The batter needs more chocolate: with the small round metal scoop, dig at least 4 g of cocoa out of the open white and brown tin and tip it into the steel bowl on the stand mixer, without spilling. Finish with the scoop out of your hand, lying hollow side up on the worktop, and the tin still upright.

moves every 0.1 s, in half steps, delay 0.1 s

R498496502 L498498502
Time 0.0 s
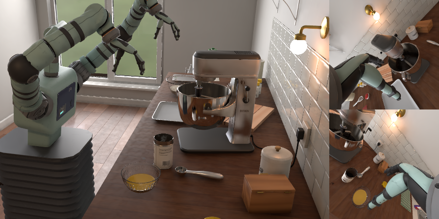C522 R472579539500600500599500485081t513490603i518589604m503590605e395570503 L503567639500600500401500514081t513510603i518411604m503411605e448571688

R498498502
R499500508506500499500
R504502517514502499500 L496496502
R507506527522504500500e508504501
R510510539532506501500e506506499
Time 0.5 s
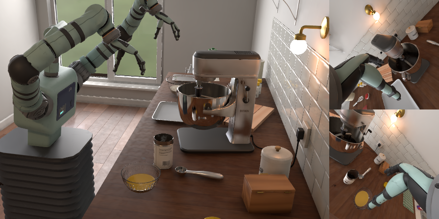C522 R473580541500600507599501484081t513490603i518589604m503590605e396571503 L503567639500600500401500514081t513510603i518411604m503411605e447571688

R511510549544508502500e511510495
R514508560554512503500e513512493
R514504568566516508500e513514493
R513496574577520513500e515518493
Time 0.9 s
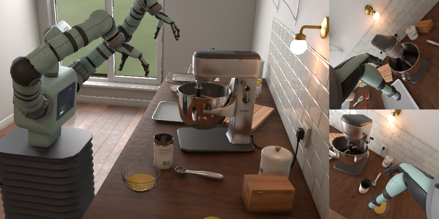C522 R476583554500591542597510479081t513490603i518589604m503590605e398573502 L503567639500600500401500514081t513510603i518411604m503411605e447571688

R515486576588524523500e517522492
R517474572599528532500e517524490
R520460562608534543500e515526487
R526450547615538553500e515528487
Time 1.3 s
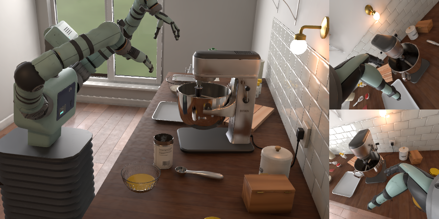C522 R481578572500543590587545479081t513490603i518589604m503590605e401578500 L503567639500600500401500514081t513510603i518411604m503411605e447571688

R534444525620540564500e515528487
R546446502627540577500e515530487
R559456476632540587500e511530487
R569472450636540593500
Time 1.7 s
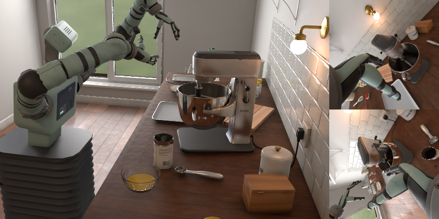C522 R491564575530461587548585522081t513490603i518589604m503590605e404583498 L503567639500600500401500514081t513510603i518411604m503411605e447571688

R575496429637538598500
R575526415637536598500
R569556406635536597500
R559582405633538595500
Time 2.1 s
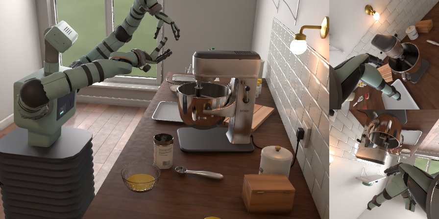C522 R510566556586450514511543589081t513490603i518589604m503590605e406590495 L503567639500600500401500514081t513510603i518411604m503411605e447571688

R543602412630540589500e507532489
R528618422623542582500e505528490
R512624435613544575500
R497624447604546570500
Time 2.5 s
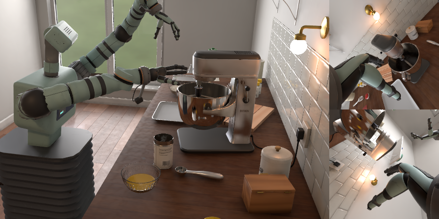C522 R519592536592525470538464586081t513490603i518589604m503590605e406596492 L503567639500600500401500514081t513510603i518411604m503411605e447571688

R484618458592546563500
R473606469579546556500
R468592479568544549500
R469578485554538541500e506520497
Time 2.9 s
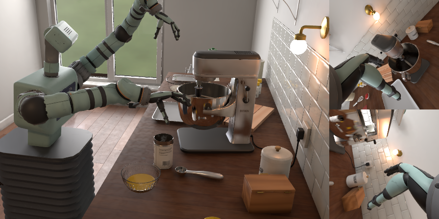C522 R514620527558579480580450532081t513490603i518589604m503590605e406600491 L503567639500600500401500514081t513510603i518411604m503411605e447571688

R471562491543532534500
R474546496532526527500
R480530498520518520500
R488514499511510511500
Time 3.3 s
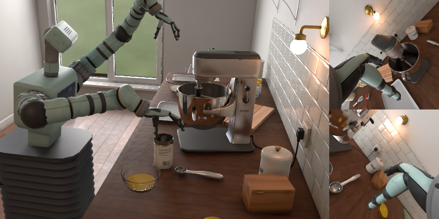C522 R507634526533595497594467497081t513490603i518589604m503590605e406602490 L503567639500600500401500514081t513510603i518411604m503411605e447571688

R494502501
R496498502
hold
hold
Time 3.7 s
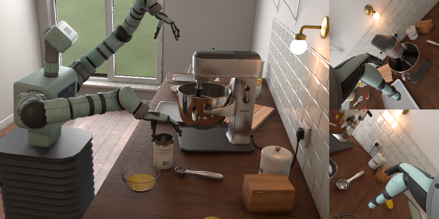C522 R506635526531595498595469495081t513490603i518589604m503590605e406602490 L503567639500600500401500514081t513510603i518411604m503411605e447571688

hold
hold
R498494504
R496492504
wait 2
R505500507500502502500t500501500i500499500m500499500
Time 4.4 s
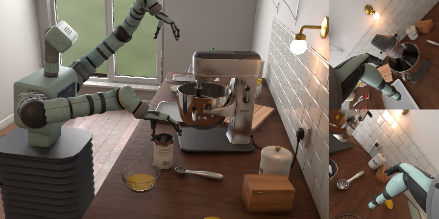C522 R506635526531595498595469495081t513490603i518589604m503590605e406602490 L503567639500600500401500514081t513510603i518411604m503411605e447571688

R515506511t500506501i500494501m500493500
R528514519500502502500t500511501i500488501m500488500
R540518524500504504500t500515501i500486501m500488500
R549522529501504506500t500513500i500488500m500488500
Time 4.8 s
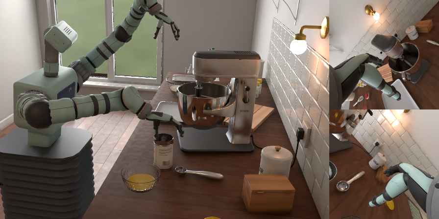C522 R511637528529596498596471493071t513497604i518580605m503581605e413603494 L503567639500600500401500514081t513510603i518411604m503411605e447571688

R553526531501504506500t500512500i500489500m500488500
R555528533499504506500t500512500i500489500m500488500
R555526533499504506500t500513500i500489500m500488500
R557526534499504506500t500512500i500488500m500488500
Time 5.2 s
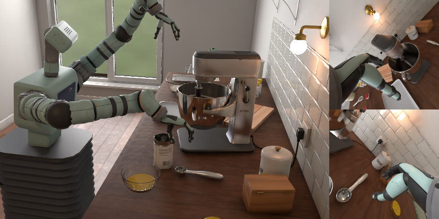C522 R524644535523597498597477490042t513512605i518566606m503567605e427607503 L503567639500600500401500514081t513510603i518411604m503411605e447571688

R557526534500504504500t500510500i500494500m500489500
R555528533500504504500t500503500i500494500m500495500
R553528531500504504500t500503500i500496500m500496500
R549530529502504504500t500503499i500496499
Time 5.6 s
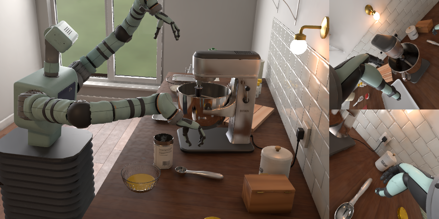C522 R538652543517598498598483487022t513522605i518556606m504556605e439612517 L503567639500600500401500514081t513510603i518411604m503411605e447571688

R544532524t501510498i500493498m500496499
R538534518500502500500t500501500i500498500m500499500
R531534513i500501501
R525532510i500503501
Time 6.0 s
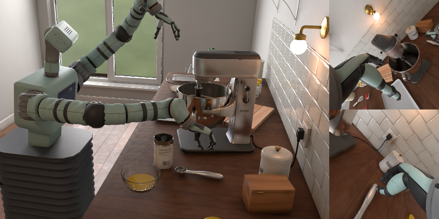C522 R547660547515599498598485485015t513526604i518553605m504554605e446618530 L503567639500600500401500514081t513510603i518411604m503411605e447571688

R519528508m500501500
R511520507
R506512505
R500504502
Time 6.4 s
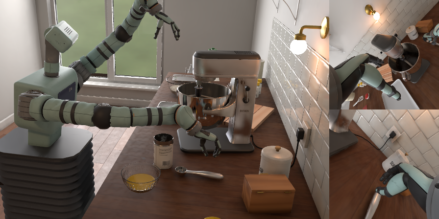C522 R551665548515599498598485485018t513524604i518554605m503555605e448622537 L503567639500600500401500514081t513510603i518411604m503411605e447571688

hold
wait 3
R494496499
hold
R492496499
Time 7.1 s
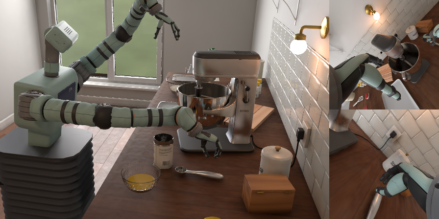C522 R551666548516599498598484485018t513524604i518554605m503555605e449622537 L503567639500600500401500514081t513510603i518411604m503411605e447571688

hold
hold
hold
R496508500
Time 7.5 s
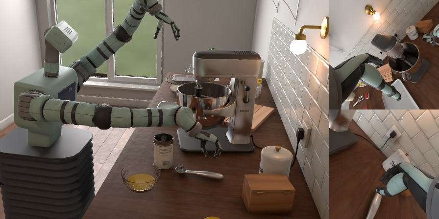C522 R551666548516599498598484485018t513524604i518554605m503555605e448622537 L503567639500600500401500514081t513510603i518411604m503411605e447571688

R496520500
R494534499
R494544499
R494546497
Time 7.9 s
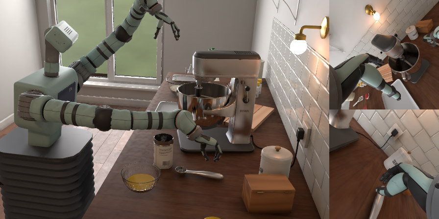C522 R551672548516599498598484485018t513524604i518554605m503555605e449626538 L503567639500600500401500514081t513510603i518411604m503411605e447571688

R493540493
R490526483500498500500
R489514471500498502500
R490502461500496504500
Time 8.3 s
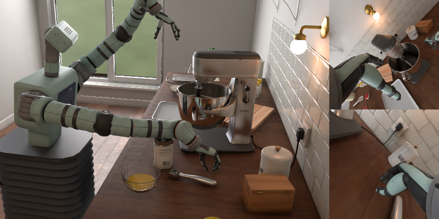C522 R551680545515599498598485486018t513524604i518554605m503555605e448630537 L503567639500600500401500514081t513510603i518411604m503411605e447571688

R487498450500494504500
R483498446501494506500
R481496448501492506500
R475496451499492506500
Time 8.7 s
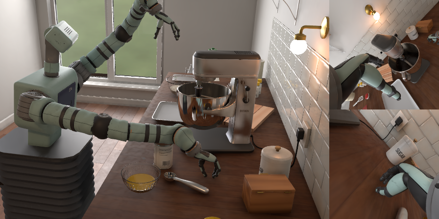C522 R549681534511599499599489491018t513524604i518554605m503555605e447631533 L503567639500600500401500514081t513510603i518411604m503411605e447571688

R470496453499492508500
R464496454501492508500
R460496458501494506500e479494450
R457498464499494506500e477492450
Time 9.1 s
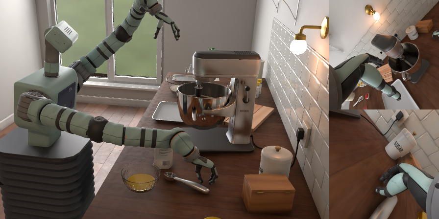C522 R543681524506600500600494497018t513524604i518554605m503555605e442631523 L503567639500600500401500514081t513510603i518411604m503411605e447571688

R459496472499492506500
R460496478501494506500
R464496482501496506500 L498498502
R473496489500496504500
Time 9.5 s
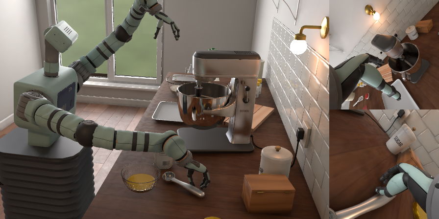C522 R534681517502600500600498501018t513524604i518554605m503555605e436629512 L503567639500600500401500514081t513510603i518411604m503411605e447571688

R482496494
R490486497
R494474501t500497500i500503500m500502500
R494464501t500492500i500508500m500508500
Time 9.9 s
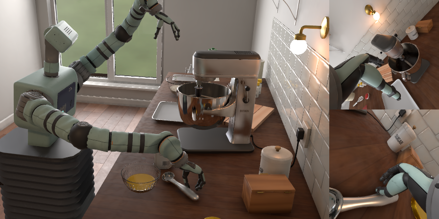C522 R532680516500600500600500503018t513524604i518554605m503555605e435628510 L503567639500600500401500514081t513510603i518411604m503411605e447571688

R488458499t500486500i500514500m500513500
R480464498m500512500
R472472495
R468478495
